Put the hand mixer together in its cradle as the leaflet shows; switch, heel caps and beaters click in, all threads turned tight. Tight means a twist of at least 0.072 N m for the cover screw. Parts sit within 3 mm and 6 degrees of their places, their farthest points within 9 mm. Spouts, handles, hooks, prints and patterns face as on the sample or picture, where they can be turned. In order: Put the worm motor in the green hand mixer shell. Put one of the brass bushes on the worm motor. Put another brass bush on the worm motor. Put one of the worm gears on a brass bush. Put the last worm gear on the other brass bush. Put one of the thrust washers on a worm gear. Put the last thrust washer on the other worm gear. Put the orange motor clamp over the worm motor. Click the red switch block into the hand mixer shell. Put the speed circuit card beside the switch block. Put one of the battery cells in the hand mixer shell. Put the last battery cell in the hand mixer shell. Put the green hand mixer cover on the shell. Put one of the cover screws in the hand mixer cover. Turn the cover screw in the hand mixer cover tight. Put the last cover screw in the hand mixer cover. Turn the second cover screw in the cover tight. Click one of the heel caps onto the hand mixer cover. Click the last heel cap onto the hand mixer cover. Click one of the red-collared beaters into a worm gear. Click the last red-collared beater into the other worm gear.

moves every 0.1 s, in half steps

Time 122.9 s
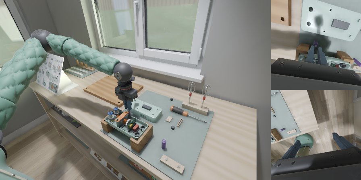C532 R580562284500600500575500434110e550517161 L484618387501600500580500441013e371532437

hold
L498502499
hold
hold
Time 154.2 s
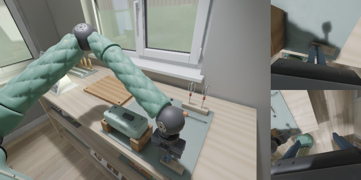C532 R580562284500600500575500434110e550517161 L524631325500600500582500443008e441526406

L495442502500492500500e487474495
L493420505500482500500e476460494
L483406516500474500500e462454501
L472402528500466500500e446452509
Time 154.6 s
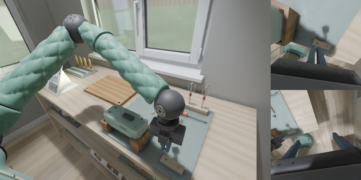C532 R580562284500600500575500434110e550517161 L523617326500600500588500453008e435517406

L455414549500460500500e428454517
L441436567500456500500e417464527
L431454577500454500500e409472532
L427464582499452502500e405476532
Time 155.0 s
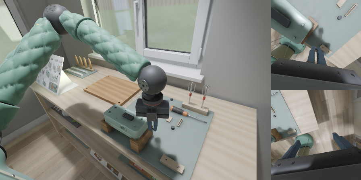C532 R580562284500600500575500434110e550516161 L510602341501600500599499487008e416507411

L427470582499452502500e404482530
L429472578500456500500e407486524
L427468582502456501500e401486523
L427470582502456501500e401492522
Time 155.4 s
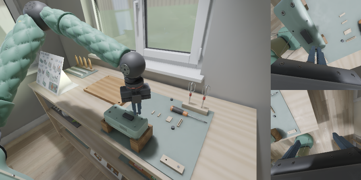C532 R580562284500600500575500434110e550517161 L496596358501600500598499519008e393502416

L430476581499460502500e407500520
L432486576499466502500e414506519
L450508555500476500500e445510515
L467528535502482501500e478514513
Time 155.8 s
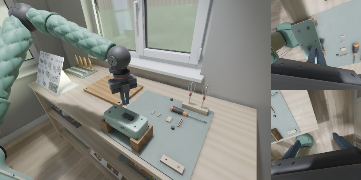C532 R580562284500600500575500434110e550517161 L483596371501600499591500541008e373503420

L485530517
L495522506
L497512501
hold
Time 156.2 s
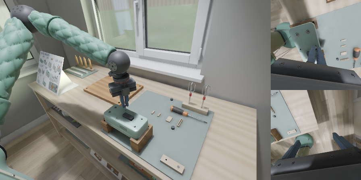C532 R580562284500600500575500434110e550517161 L483601373500600500590500543008e373505421

L496500498
hold
hold
hold
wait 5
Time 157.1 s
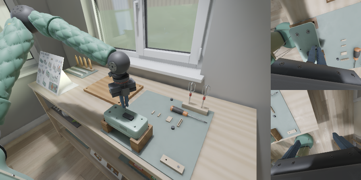C532 R580562284500600500575500434110e550517161 L483601373500600500590500543008e373505422

L497498501502500501500
L497502501505500503500
L497504501508500502500
L496506500
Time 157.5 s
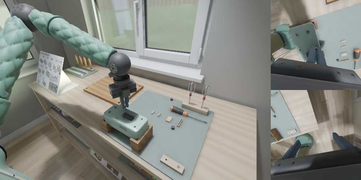C532 R580562284500600500575500434110e550517161 L483602373499600504590500543008e375503420

L496508500
L496508500
L498508499
L498508499
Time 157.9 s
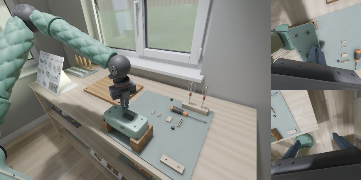C532 R580562284500600500575500434110e550517161 L482604373499600504590500543008e376504421

L498508499
L497508501
L497506501
hold
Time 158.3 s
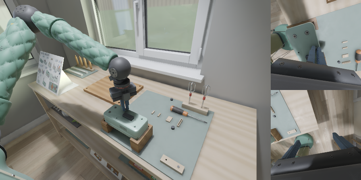C532 R580562284500600500575500434110e550517161 L482606373499600504590500543008e376505421

hold
L498498499500524500500e511510505
L498498499500554500500
L497498501500582500500e502540526
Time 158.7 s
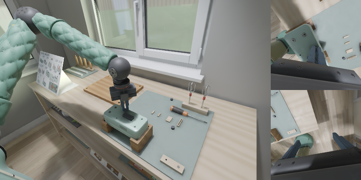C532 R580562284500600500575500434110e550517161 L482606373499600504598500518008e376506422

L497498501500602500500
L498498499500612500500e500552531
L496498498500616500500
L496498498500616500500e499550529
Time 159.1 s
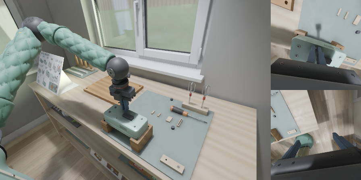C532 R580562284500600500575500434110e550517161 L482606373502600503587500450008e374516429

L498498499500614500500
L498498499500616500500e503550524
L496498498499616502500
L496498498500616500500e505546521
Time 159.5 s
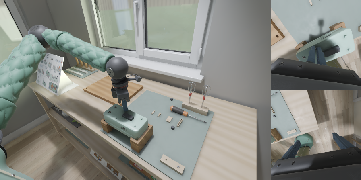C532 R580562284500600500575500434110e550517161 L482606373504600500512500401008e373526434

L498498499500616500500
L498498499500616500500e509544518
L498498499500616500500
L498498499500614500500e511540514
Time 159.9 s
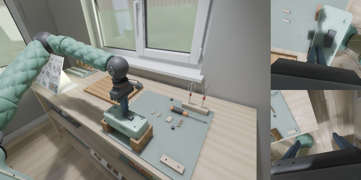C532 R580562284500600500575500434110e550517161 L482606373503600498442500419008e373535438

L497498501500614500500
L497498501500614500500e514538512
L498498499498614499500
L498498499500614500500e518534509
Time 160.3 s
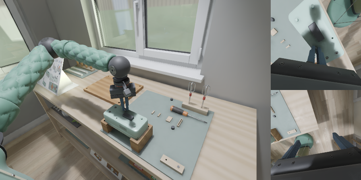C532 R580562284500600500575500434110e550517161 L482606373500600496401500489008e375542440

L498498499500614500500
L496498498500614500500e519530507
L496498498500614500500
L496498498500616500500e520530506
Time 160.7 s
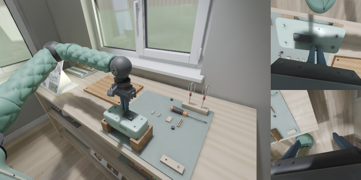C532 R580562284500600500575500434110e550517161 L482606373497600498432499573008e377548441

L497498501500616500500e518528505
L497498501500614500500
L498498499500610500500e515528505
L498498499500594500500
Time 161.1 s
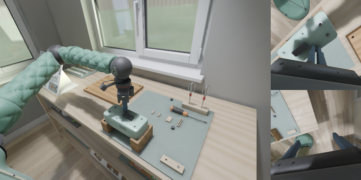C532 R580562284500600500575500434110e550517161 L482606373496600501506499600008e380554442

L498498499499572502500
L496498498500538500500
L496498498498514499500
hold
